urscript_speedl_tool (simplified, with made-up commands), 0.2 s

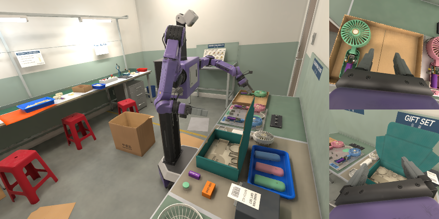R 157 355 706, 96 21 -17, -9 -34 -94, 94. L 687 491 1296, 53 78 -33, -53 0 -85, 56. Base. Camera 574, -4 41 91, 99 11 0

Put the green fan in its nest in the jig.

right: speedl(in_tool([0.000, 0.000, 0.000, 0.00, 0.00, 0.00]), a=5)
right: rq_move(0)
left: speedl(in_tool([-0.006, -0.216, 0.002, 0.02, 0.00, 0.00]), a=5)
left: rq_move(102)
set_base([0.000, 0.000, 0.00])
